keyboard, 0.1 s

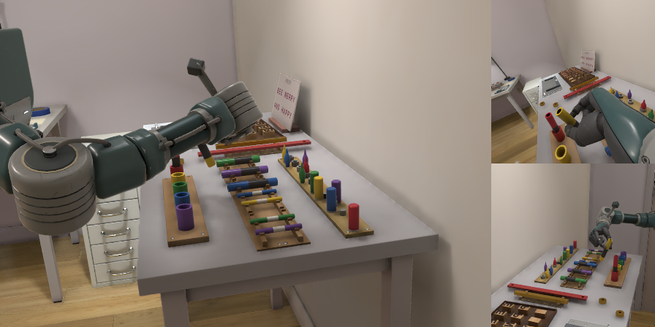R -113 248 1002, -66 58 47, 50 -13 86, 5, tips 14 33 124, 16 60 125, 7 45 63, -10 43 56, -22 42 51. Base. Camera 1177, -2 30 95, 100 7 0

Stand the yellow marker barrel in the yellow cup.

> a6 r1 s2 i1 e2 j4 x5
